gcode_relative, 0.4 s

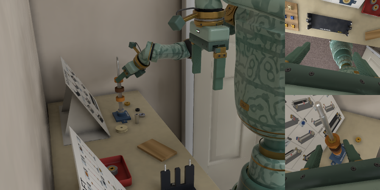R 512 -411 202, 52 -56 -64, -74 -68 0, 55. L 421 278 419, 1 -1 -100, 1 -100 1, 110. Base. Camera 722 959 671, -20 -91 -37, -97 23 -4

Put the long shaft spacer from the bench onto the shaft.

T1 G91 G1 X-32.3 Y45.4 Z-42.8 A0.4 B0.3 C-0.2 S40.6
